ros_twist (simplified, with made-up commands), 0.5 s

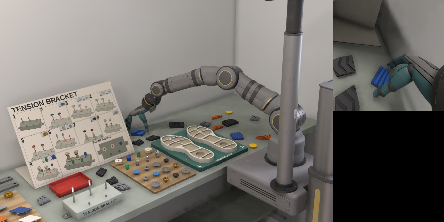R 650 245 26, 0 0 -100, 85 53 0, 73, tips 13 -4 105, 18 80 107, 3 83 105. Base. Camera -893 1285 844, 73 -57 -37, -62 -78 -4

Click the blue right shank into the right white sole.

twist: {linear: {x: 0.000, y: 0.001, z: -0.015}, angular: {x: 0.00, y: 0.00, z: 0.00}}
gripper: {position: 0.073}
thumb: {thumb_x: 0.000, thumb_y: 0.004, thumb_z: 0.000}
index: {index_x: 0.000, index_y: 0.005, index_z: 0.000}
middle: {middle_x: 0.000, middle_y: -0.002, middle_z: 0.000}
cmd_vel: {linear: {x: 0.000, y: 0.000}, angular: {z: 0.000}}
